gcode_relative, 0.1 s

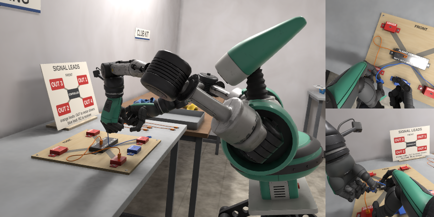R 529 3 123, 39 59 -71, 89 -44 12, 38, tips 15 11 113, 15 83 115, 6 44 74, -10 40 66, -22 40 59. L 531 18 124, -34 -65 -68, -40 -55 73, 0, tips 17 -37 106, 19 -55 109, 6 -45 63, -10 -43 56, -22 -42 51. Base. Camera 122 1085 419, 24 -95 -19, -96 -26 8

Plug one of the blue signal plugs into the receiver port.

T1 G91 G1 X-4.6 Y-11.5 Z-0.3 A-0.7 B-0.4 C1.7 S37.4
T2 G91 G1 X-0.7 Y-3.1 Z-0.9 A0.4 B-0.8 C-1.0 S0.0
